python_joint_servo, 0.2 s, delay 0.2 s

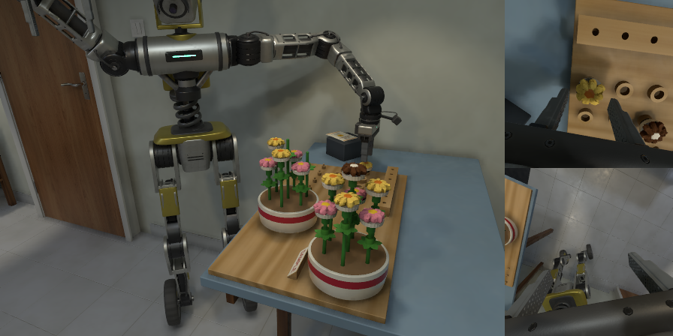R joints -25 141 51 81 -46 107 -149, 401 -268 552, 0 0 -100, 0 -100 0, 110. L joints 76 98 -108 87 -86 59 37, 265 590 89, -1 0 -100, 75 -67 -1, 58. Torso joints 474. Base. Camera 1354 -16 572, -90 16 -40, 19 98 -4
right.servo_j([-0.432, 2.462, 0.897, 1.405, -0.798, 1.873, -2.595])
right.gripper.move(0.110)
left.servo_j([1.334, 1.705, -1.885, 1.524, -1.509, 1.029, 0.639])
left.gripper.move(0.058)
torso.move(0.474)
base.move(0.000, 0.000, 0.000)

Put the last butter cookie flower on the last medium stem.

left.servo_j([1.303, 1.669, -1.918, 1.496, -1.491, 0.967, 0.640])
